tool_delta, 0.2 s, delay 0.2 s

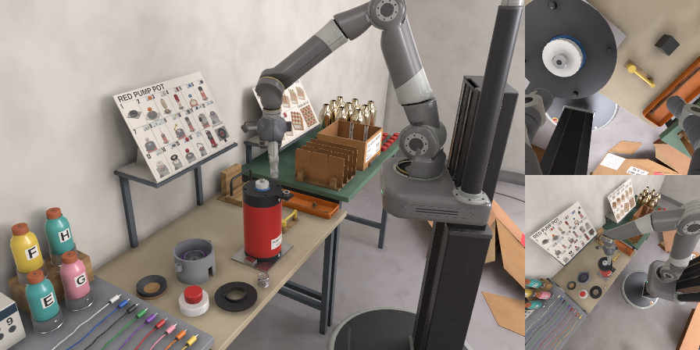R 29 601 1372, 2 100 6, -5 -6 100, 130, tips 0 -80 176, 30 125 157, 0 74 178, -30 124 157. Base. Camera 930, 0 42 91, 100 1 0

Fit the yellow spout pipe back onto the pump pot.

R470547520503503442498t500503499i500500501m500501500r500501499
